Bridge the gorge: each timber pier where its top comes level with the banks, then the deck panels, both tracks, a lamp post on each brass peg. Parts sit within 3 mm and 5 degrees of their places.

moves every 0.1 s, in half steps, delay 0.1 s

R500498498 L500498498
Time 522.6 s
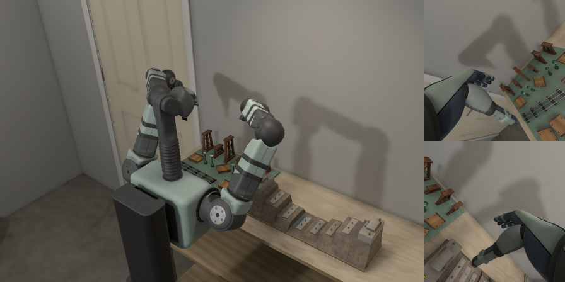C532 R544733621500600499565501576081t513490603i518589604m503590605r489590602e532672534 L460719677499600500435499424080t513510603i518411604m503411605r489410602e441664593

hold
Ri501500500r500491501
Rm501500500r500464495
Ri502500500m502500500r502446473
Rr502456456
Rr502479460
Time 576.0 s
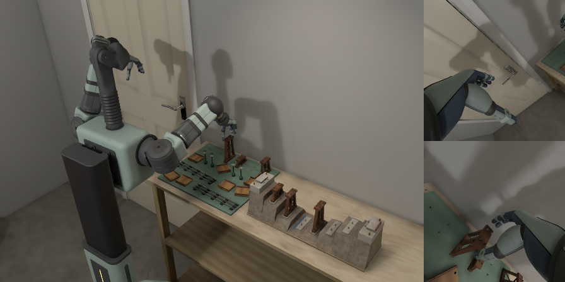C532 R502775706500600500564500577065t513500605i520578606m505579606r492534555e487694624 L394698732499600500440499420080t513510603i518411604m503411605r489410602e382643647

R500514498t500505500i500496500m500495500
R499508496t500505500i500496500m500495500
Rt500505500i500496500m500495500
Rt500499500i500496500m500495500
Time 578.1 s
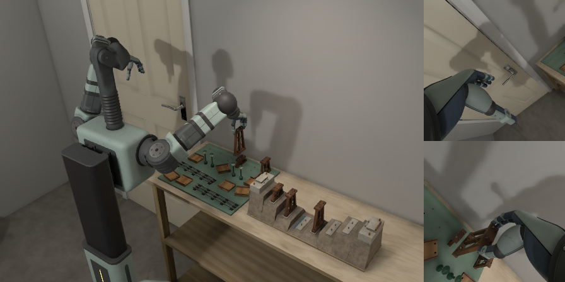C532 R515753683500600500564500577051t513508604i520572606m505572605r492535548e500677599 L394698732499600500440499420080t513510603i518411604m503411605r489410602e382643647

R552464406r500501500
R553468404
R553470404e519510406
R552470406
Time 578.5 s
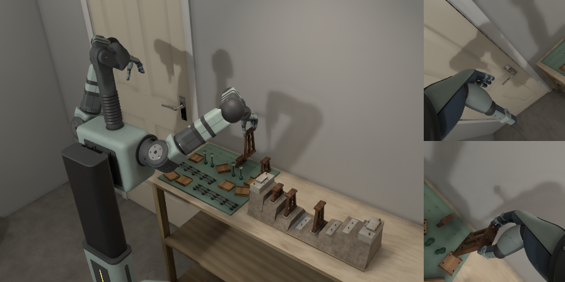C532 R527745663500600500564500577051t513508604i520572606m505572605r492535547e505675578 L394698732499600500440499420080t513510603i518411604m503411605r489410602e381643647

R552470406
R552468406
R550468406
R550466406
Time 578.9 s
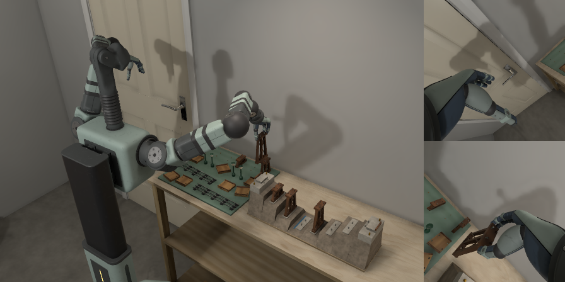C532 R538739643500600500564500577051t513508604i520572606m505572605r492536547e507678558 L394698732499600500440499420080t513510603i518411604m503411605r489410602e381644647

R550464406
R552462408
R552460408
R550464408
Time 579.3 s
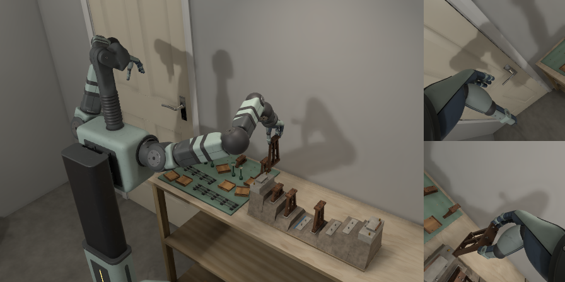C532 R550732623500600501564499577051t513508604i520572606m505572605r492536547e505684543 L394698732499600500440499420080t513510603i518411604m503411605r489410602e381644647

R550476406e498530470
R550494406e503540475
R550520406e505550479
R548540411e505558481
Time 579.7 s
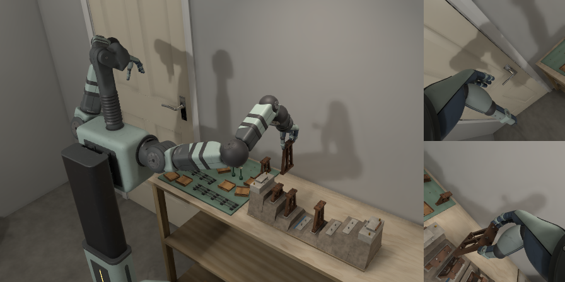C532 R561727603500600501564499577051t513508604i520572606m505572605r492536547e504691535 L394698732499600500440499420080t513510603i518411604m503411605r489410602e381644647

R547552415e504556485
R543560419e505548491
R533574435
R522590453498500498500
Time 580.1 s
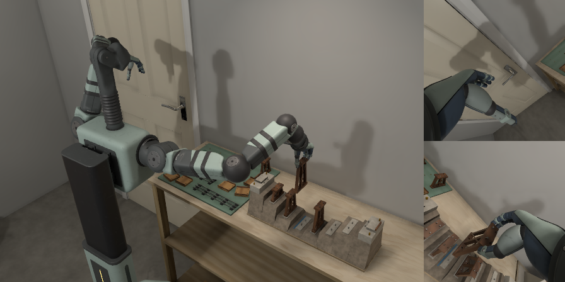C532 R571737585500600501564499577051t513508604i520572606m505572605r492536547e505703531 L395698732499600500440499420080t513510603i518411604m503411605r489410602e382643647

R509600475
R501604490
R498592498
R496572501
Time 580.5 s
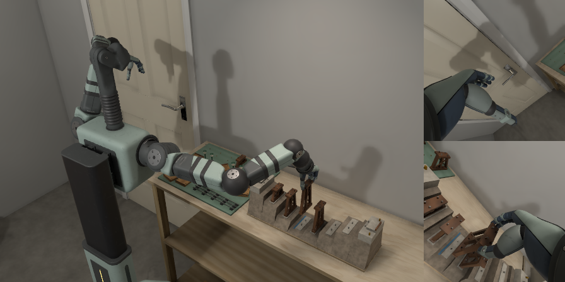C532 R575758578501600500564500577051t513508604i520572606m505572605r492536547e503714528 L394698732499600500440499420080t513510603i518411604m503411605r489410602e381644647

R496546501
R494524501
R496510501
R496504499
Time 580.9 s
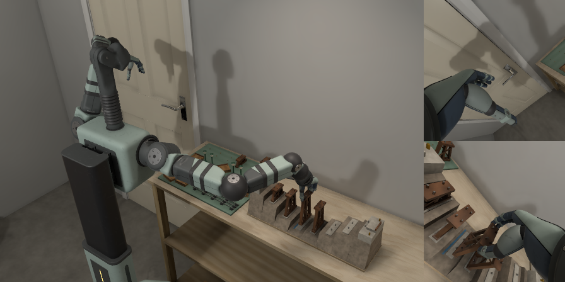C532 R575770578501600500564500577051t513508604i520572606m505572605r492536547e502717527 L394698732499600500440499420080t513510603i518411604m503411605r489410602e381643647

hold
hold
hold
hold
Rt499512499i501494500m500493500
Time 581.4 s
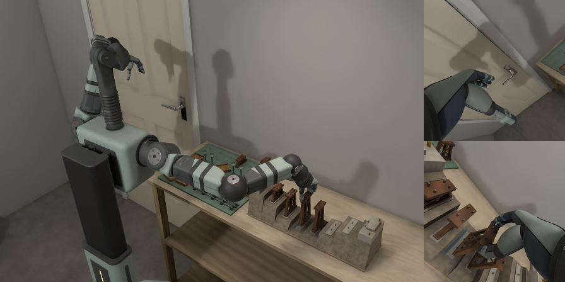C532 R575771578501600500564500577051t513508604i520572606m505572605r492536547e502718526 L394698732499600500440499420080t513510603i518411604m503411605r489410602e381644647

R494496503
hold
hold
hold
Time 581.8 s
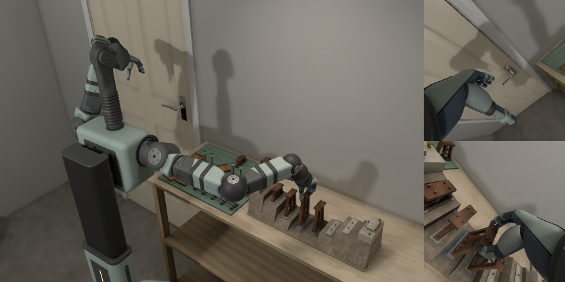C532 R575771579501600500564500577051t511508604i521572606m505572606r492536547e502718526 L394698732499600500440499420080t513510603i518411604m503411605r489410602e381644647

hold
hold
Rt502512499i499494500m499493499
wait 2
R496500499500502500500
R498504498500506500500
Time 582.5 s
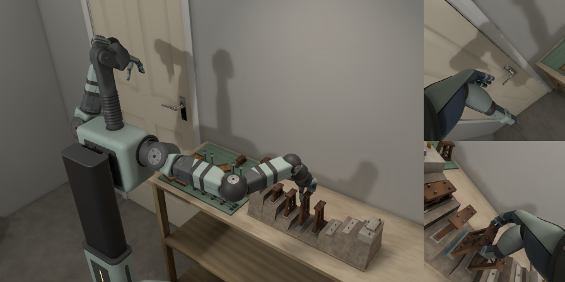C532 R575771579501600500564500577051t512508604i520572606m505572606r492536547e502718526 L394698732499600500440499420080t513510603i518411604m503411605r489410602e381644647

R500508498500506500500
R498508498
R496508499
R496510499
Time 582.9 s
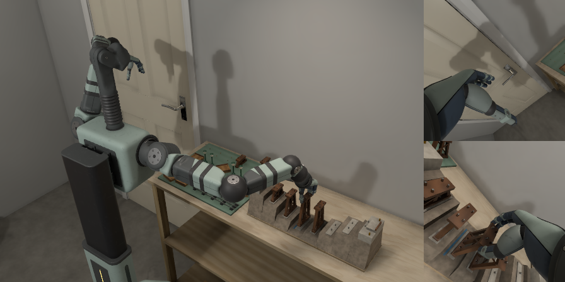C532 R575772579501600500566500575051t512508604i520572606m505572606r492536547e502718526 L394698732499600500440499420080t513510603i518411604m503411605r489410602e381644647

R496510499
R496506499
R496502499
hold
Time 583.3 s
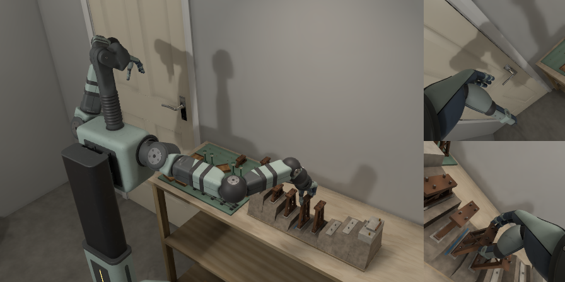C532 R575775579501600500566500575051t512508604i520572606m505572606r492536547e502719526 L394698732499600500440499420080t513510603i518411604m503411605r489410602e381643647

hold
Rt501506500i500497500m500497500
Rt500501500i500500501m500500501
Rt500499500i500501500m500501500
Ri500501500
Rt500499500m500501499
Rt500499500i500502500m500502500
Rt500495500i500505500m500505500
Rt500492500i500508500m500507500r500499504
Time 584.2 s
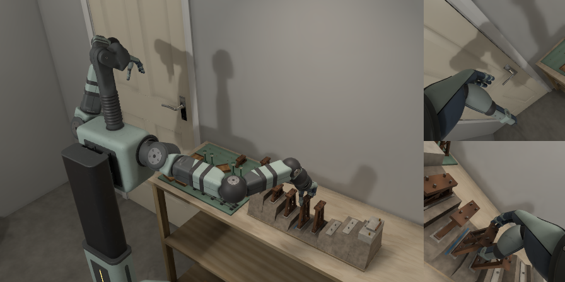C532 R575775578501600500566500575056t512505604i521574606m505574606r492536547e502719526 L394698732499600500440499420080t513510603i518411604m503411605r489410602e382644647

Ri500506500
Rt500496500r500499505
Rr500499505
hold
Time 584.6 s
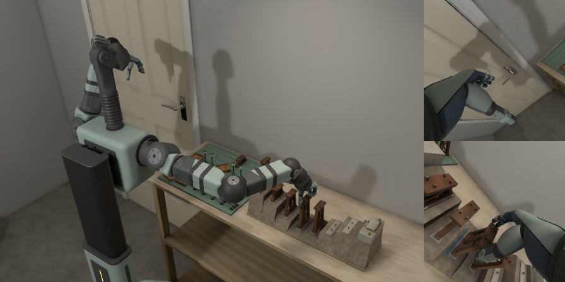C532 R575775578501600500566500575071t512497604i521581606m505580605r492534552e502719526 L394698732499600500440499420080t513510603i518411604m503411605r489410602e381644647

R496486503t500501500
R493464507
R483452526
R467456555
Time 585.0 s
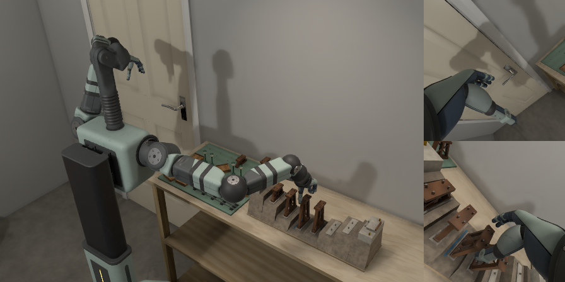C532 R574770580501600500566500575070t512498604i521581606m505580605r492534555e502718526 L395698732499600500440499420080t513510603i518411604m503411605r489410602e381644647

R455466581
R448478594
R447486596
R446488594
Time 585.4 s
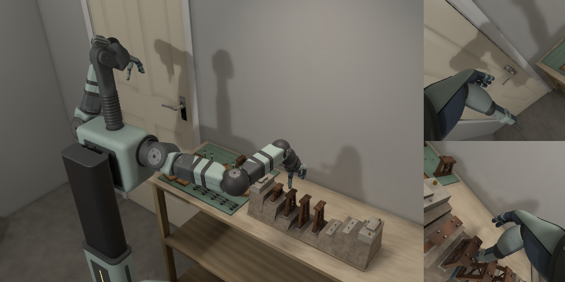C532 R566765597501600499566500575070t512498604i521581606m505580605r492534555e504714528 L394698732499600500440499420080t513510603i518411604m503411605r489410602e381644647

R446486594502498500500
R446486594
R447492596
R449502596e521452576
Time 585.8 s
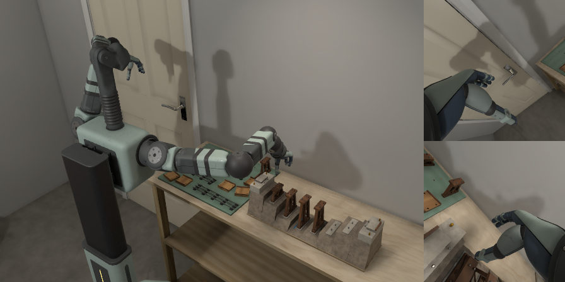C532 R555763617501600500566500576070t512498604i521581606m505580605r492534555e508702537 L394698732499600500440499420080t513510603i518411604m503411605r489410602e382644647

R449516596
R450532592500498500500
R451538587
R451542585
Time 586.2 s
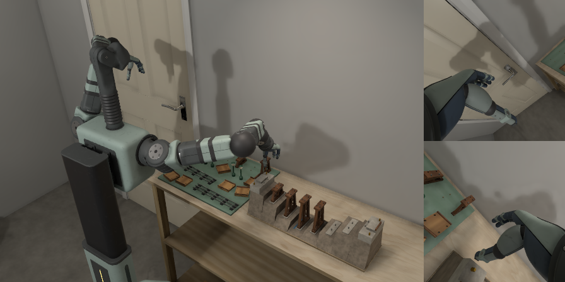C532 R545768638500600499565501576070t512498604i521581606m505580605r492534555e512693554 L394698732499600500440499420080t513510603i518411604m503411605r489410602e382643647

R451542585
R451540587
R452540589e492518602
R452540589e486524601
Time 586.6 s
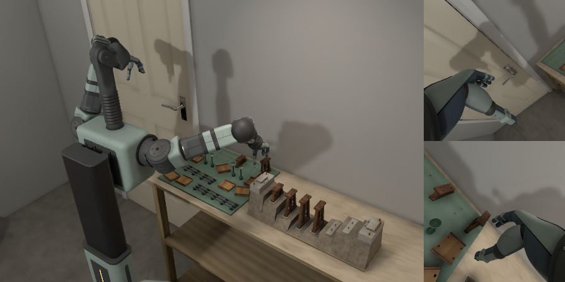C532 R535778656500600499565501576070t512498604i521581606m505580605r492534555e513692575 L394698732499600500440499420080t513510603i518411604m503411605r489410602e382643647

R452538589502498500500e479528600
R452534589e473528595
R450532590e465532596
R450530590e457536597
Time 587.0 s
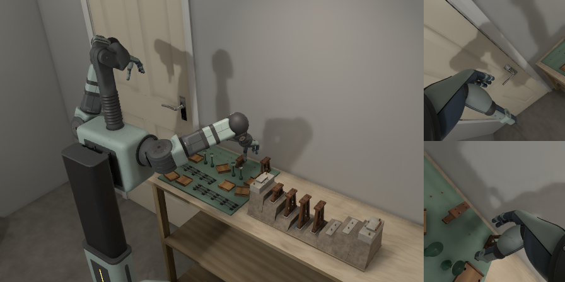C532 R525786676500600500564500577070t512498604i521581606m505580605r492534555e509697595 L394698732499600500440499420080t513510603i518411604m503411605r489410602e382644647

R455528583
R465526565
R475522542
R486518518
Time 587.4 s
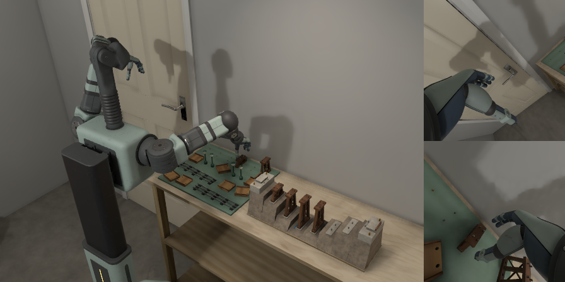C532 R517792693500600500564500577070t512498604i521581606m505580605r492534555e500704613 L394698733499600500440499420080t513510603i518411604m503411605r489410602e382643647

R496512503
R500508498
R500504498
hold
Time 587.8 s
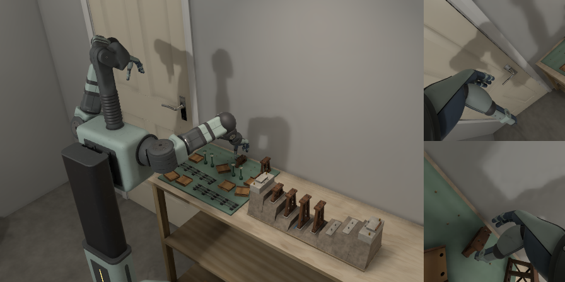C532 R516795694500600500564500577070t512498604i521581606m505580605r492534555e498707616 L394698732499600500440499420080t513510603i518411604m503411605r489410602e382643647

hold
hold
hold
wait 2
R501498496
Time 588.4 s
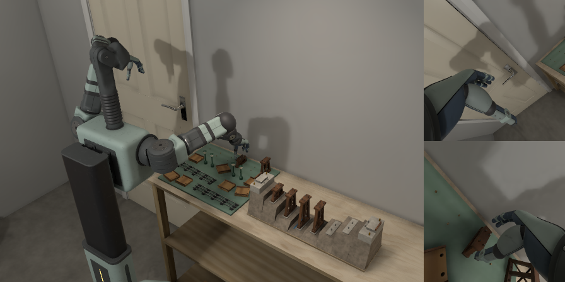C532 R516795694500600500564500577070t512498604i521581606m505580605r492534555e498707616 L394698732499600500440499420080t513510603i518411604m503411605r489410602e382643647

hold
R501500496
hold
hold
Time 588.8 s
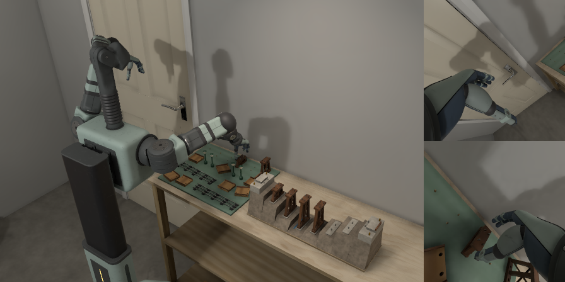C532 R516795694500600500564500577070t512498604i521581606m505580605r492534555e498707616 L394698732499600500440499420080t513510603i518411604m503411605r489410602e382643647

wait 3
R498506498t500504500i499499500m500497500
R496516499t500505500i499497500m500495500
R496522499t500505500
R498520500500498500500t500505500i500497500m500495500
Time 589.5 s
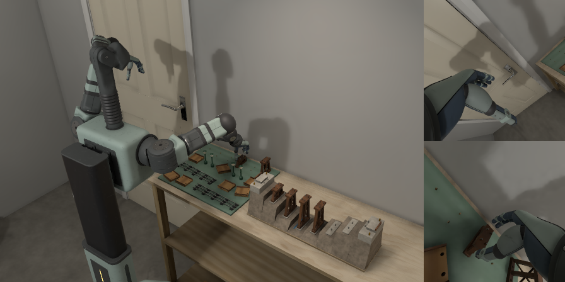C532 R516798694500600500564500577063t512502604i520579606m505577605r492534555e498708616 L394698732499600500440499420080t513510603i518411604m503411605r489410602e382643647

R500514498t500505500i500497499m500495500
R498508498t500505500m500495500
Rt500505500i500497500m500495500
Rt500499500i500495500m501500500
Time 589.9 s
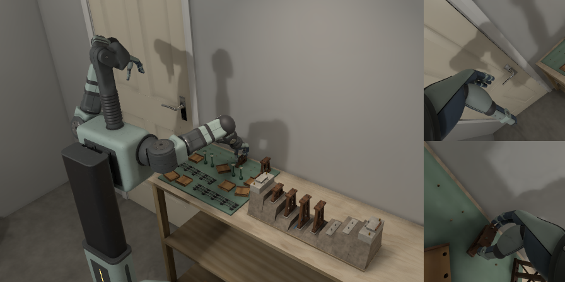C532 R516801694500600500563500578055t512506604i520575605m505572606r492534555e497711617 L394698732499600500440499420080t513510603i518411604m503411605r489410602e382643647

Ri500494500
R500500498
Rt500504500i501500500m500499499
Rt501510500i500499500m500496499r500500499
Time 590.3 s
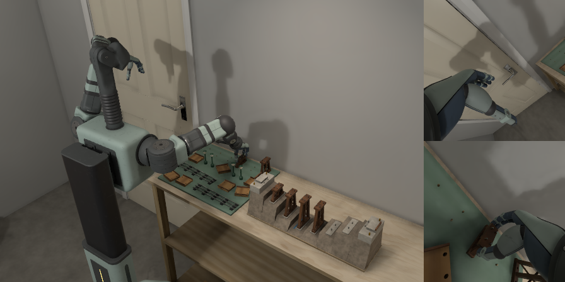C532 R516801694500600500563500578055t512504604i520571605m506572606r492534555e497711617 L394698732499600500440499420080t513510603i518411604m503411605r489410602e382643647

Rt501514499i500497500m499494499r500500497
Rt501513499i499494500
R500494498t501513499i499493500m500493499
R500476498m500492499r500500498
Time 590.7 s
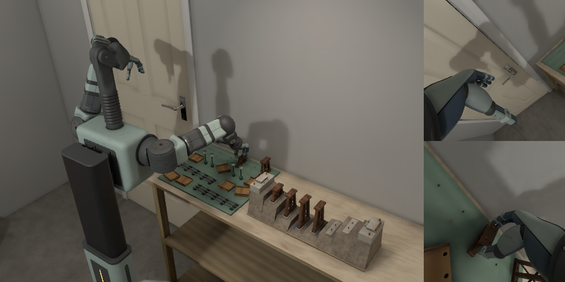C532 R516801694500600500563500578052t513508604i520572605m505572605r492534552e497711617 L394698732499600500440499420080t513510603i518411604m503411605r489410602e382643647

R501454494r500500498
R514436468t500513499r500500498
R528432442
R540434422m500493499r500500498e544452425
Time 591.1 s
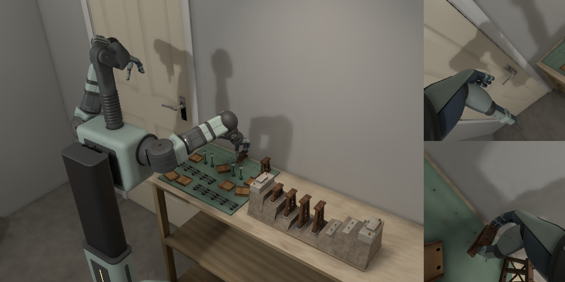C532 R518791690500600500563500577051t513507604i520572605m505571605r492534550e500705613 L394698733499600500440499420080t513510603i518411604m503411605r489410602e382643647

R543440415e541458416
R545442413e536464410
R545444413r500501499
R545444413
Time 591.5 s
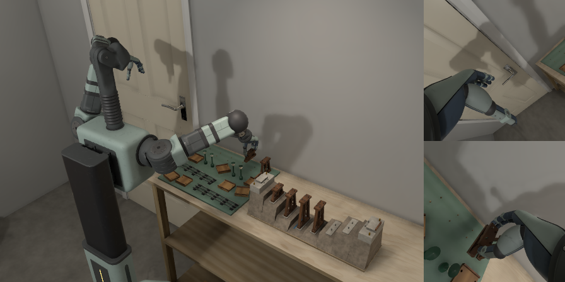C532 R527779673500600500563500577051t513507604i520572605m505571605r492534549e508695595 L394698732499600500440499420080t513510603i518411604m503411605r489410602e382643647

R543448413
R544450411r499501499
R546452411
R548454411
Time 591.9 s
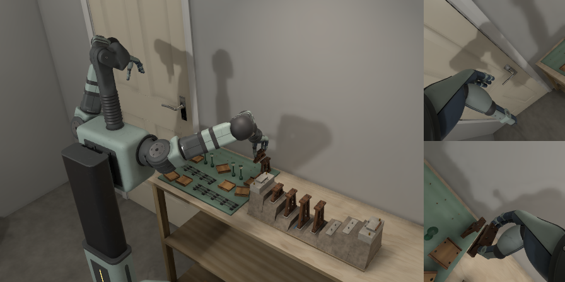C532 R537768654500600500563500577051t513507604i520572605m505571605r491535548e512689574 L394698732499600500440499420080t513510603i518411604m503411605r489410602e382643647

R548460409e500514411
R546464409
R547468405
R549472404
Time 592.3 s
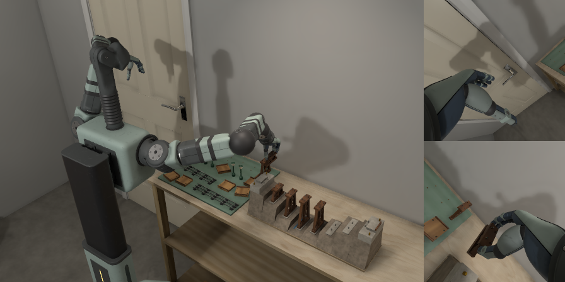C532 R548759635500600500563500577051t513507604i520572605m505571605r491536547e511691554 L394698732499600500440499420080t513510603i518411604m503411605r489410602e382643647

R550478406
R549488404
R549496402
R549500402
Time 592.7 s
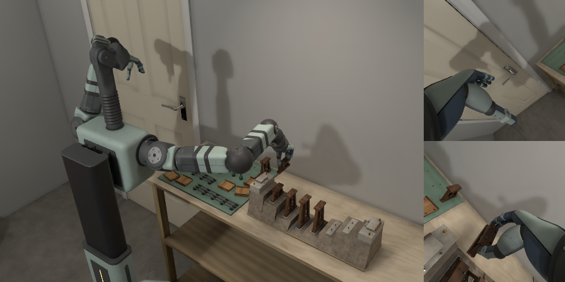C532 R559756614500600500563500577051t513507604i520572605m505571605r491536547e508699539 L394698732499600500440499420080t513510603i518411604m503411605r489410602e382643647

R549500402
R549502404
R549500402
R549500402
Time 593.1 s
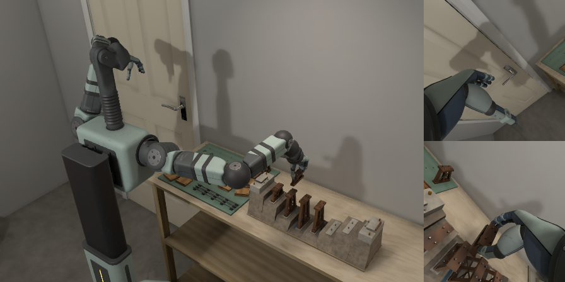C532 R570756594500600501564499577051t513507604i520572605m505571605r491536547e505708531 L394698732499600500440499420080t513510603i518411604m503411605r489410602e382643647

R546500407
R536498424
R525496446
R512496472
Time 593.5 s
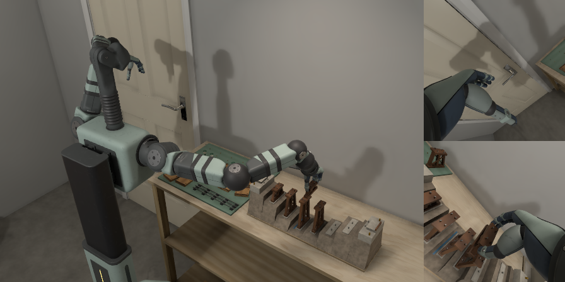C532 R579757576500600501564499577051t513507604i520572605m505571605r491536547e505709530 L394698732499600500440499420080t513510603i518411604m503411605r489410602e382643647

hold
hold
R496498499
B500499500
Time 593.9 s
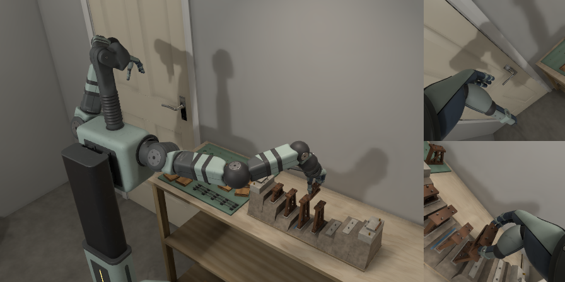C532 R581756574501600500564499577051t513507604i520572605m505571605r491536547e505708531 L394698732499600500440499420080t513510603i518411604m503411605r489410602e382643647

B500493500
B499482499
B498470499
B497460499
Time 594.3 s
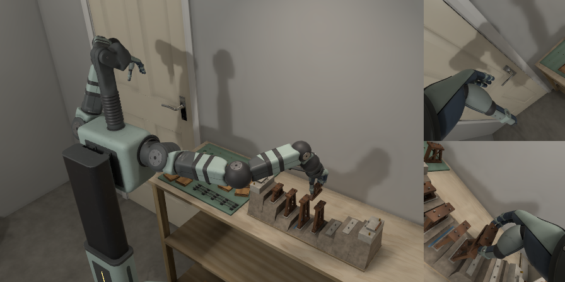C532 R583755571501600500564500577051t513507604i520572605m505571605r491536547e508708529 L397699730499600500440499420080t513510603i518411604m503411605r489410602e384643645

B496453499
B496450498
Rt499513499r500501500 B497450498
B497455499
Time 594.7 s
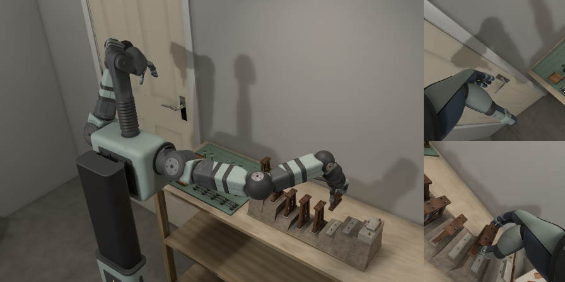C532 R600757555501600500564500577051t513507604i520572605m505571605r491536547e522708516 L415698715499600500440499420080t513510603i518411604m503411605r489410602e399643633

B498463500
B498473500
B499486499
hold
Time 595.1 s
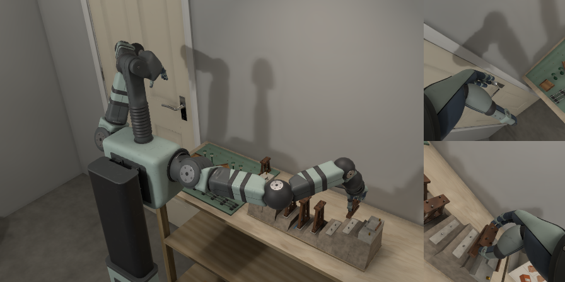C532 R611757546501600500564500577051t511507604i520571605m505571605r491536547e534708505 L426698706499600500440499420080t513510603i518411604m503411605r489410602e411643623

hold
hold
hold
hold
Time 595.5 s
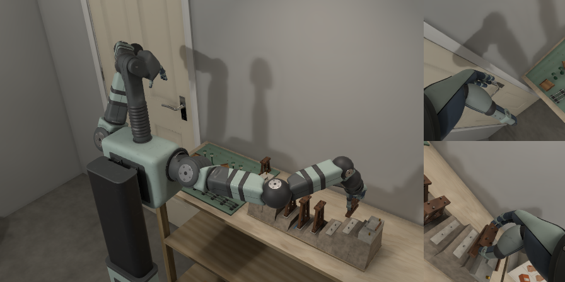C532 R610756547501600500564499577051t511507604i520571605m505571605r491536547e534708504 L424698707499600500440499420080t513510603i518411604m503411605r489410602e411643622

hold
Rt502513499
hold
hold
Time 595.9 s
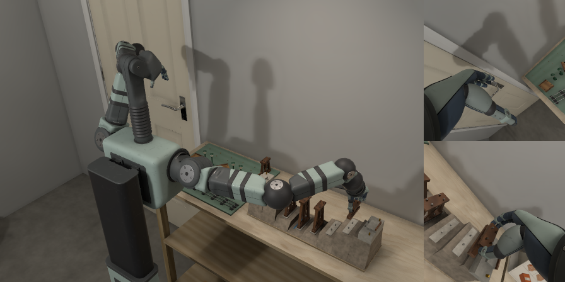C532 R611757546501600500564500577051t512507604i520571605m505571605r491536547e534708504 L426698706499600500440499420080t513510603i518411604m503411605r489410602e412643622

hold
R496518503
R499540504
R499552504
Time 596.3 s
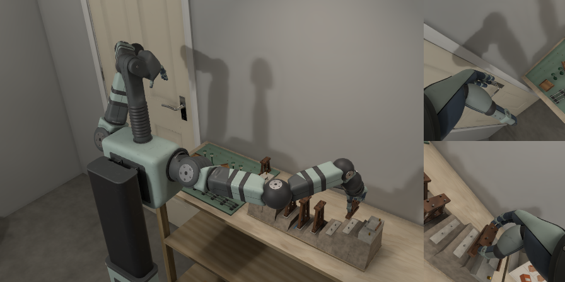C532 R610759547501600500564500577051t512507604i520571605m505571605r491536547e534708504 L425698707499600500440499420080t513510603i518411604m503411605r489410602e412643622

R499552506
R497538505
R496522503
R496510501
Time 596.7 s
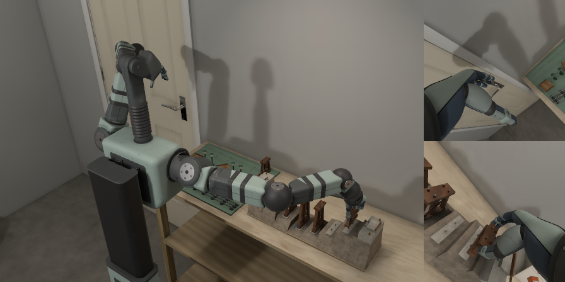C532 R611769548501600500564500577051t512507604i520571605m505571605r491536547e534711504 L425698706499600500440499420080t513510603i518411604m503411605r489410602e412643622

R496504499
R496500499
hold
hold
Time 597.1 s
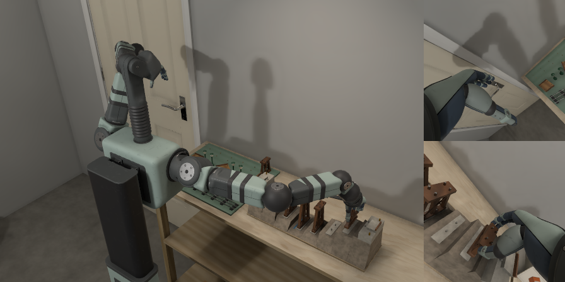C532 R611770548501600500564500577051t512507604i520571605m505571605r491536547e534711504 L425698706499600500440499420080t513510603i518411604m503411605r489410602e412643622

hold
hold
hold
R494496501
R492496501
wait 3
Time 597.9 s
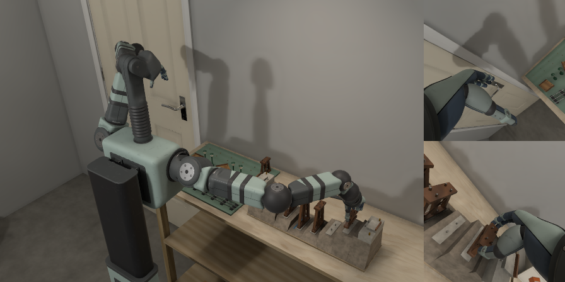C532 R610770548501600500564500577051t512507604i520571605m505571605r491536547e534711503 L425698706499600500440499420080t513510603i518411604m503411605r489410602e412643622

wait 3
R498500498
R497504496
R499506494
R497506496
